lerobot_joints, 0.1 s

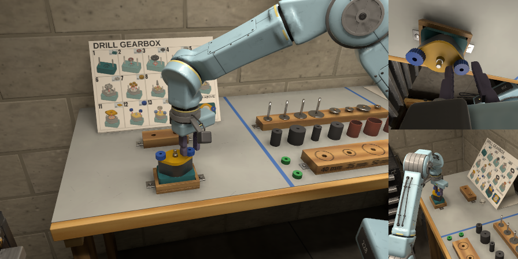R joints 15 38 8 83 -25 69 15, 628 -103 101, 0 1 -100, -65 -76 -1, 29. Torso joints 471. Base. Camera 505 486 506, 15 -85 -50, -98 -18 1
{"j1.pos": 15.4, "j2.pos": 38.3, "j3.pos": 8.2, "j4.pos": 83.3, "j5.pos": -24.5, "j6.pos": 69.0, "j7.pos": 15.3, "grip.pos": 41, "t1.pos": 471.4, "forward.pos": 0.0, "left.pos": 0.0, "turn_left.pos": 0.0}

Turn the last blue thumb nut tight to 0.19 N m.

{"j1.pos": 19.4, "j2.pos": 38.1, "j3.pos": 14.8, "j4.pos": 84.8, "j5.pos": -29.2, "j6.pos": 68.7, "j7.pos": -8.6, "grip.pos": 41, "t1.pos": 471.9, "forward.pos": 0.0, "left.pos": 0.0, "turn_left.pos": 0.0}
